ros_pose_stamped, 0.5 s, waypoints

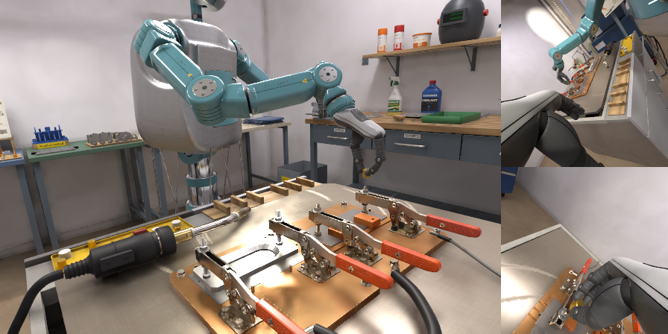R 632 -278 931, 0 0 -100, 87 -49 0, 8, tips 16 34 124, 24 57 125, 6 57 126. L 424 284 1004, 4 -17 -98, -24 96 -18, 96, tips 15 12 123, 21 -106 124, 4 -106 125. Base. Camera 670 -1003 1119, -40 88 -24, 92 40 -6
right_pose: {position: {x: 0.6318, y: -0.2779, z: 0.9306}, orientation: {x: -0.864, y: -0.504, z: -0.002, w: 0.002}}
right_gripper: {position: 0.0076}
right_thumb: {thumb_x: 0.0157, thumb_y: 0.0344, thumb_z: 0.1243}
right_index: {index_x: 0.0236, index_y: 0.0570, index_z: 0.1255}
right_middle: {middle_x: 0.0063, middle_y: 0.0569, middle_z: 0.1260}
left_pose: {position: {x: 0.4237, y: 0.2844, z: 1.0041}, orientation: {x: -0.120, y: 0.989, z: -0.088, w: 0.010}}
left_gripper: {position: 0.0960}
left_thumb: {thumb_x: 0.0151, thumb_y: 0.0120, thumb_z: 0.1231}
left_index: {index_x: 0.0212, index_y: -0.1056, index_z: 0.1242}
left_middle: {middle_x: 0.0041, middle_y: -0.1062, middle_z: 0.1253}
base: {forward: 0.0000, left: 0.0000, turn_left: 0.000}

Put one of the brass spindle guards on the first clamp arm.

right_pose: {position: {x: 0.6310, y: -0.2772, z: 0.9018}, orientation: {x: -0.864, y: -0.504, z: -0.001, w: 0.002}}
right_gripper: {position: 0.0000}
right_thumb: {thumb_x: 0.0157, thumb_y: 0.0426, thumb_z: 0.1220}
right_index: {index_x: 0.0230, index_y: 0.0539, index_z: 0.1243}
right_middle: {middle_x: 0.0060, middle_y: 0.0514, middle_z: 0.1237}
left_pose: {position: {x: 0.4240, y: 0.2844, z: 1.0042}, orientation: {x: -0.120, y: 0.989, z: -0.088, w: 0.010}}
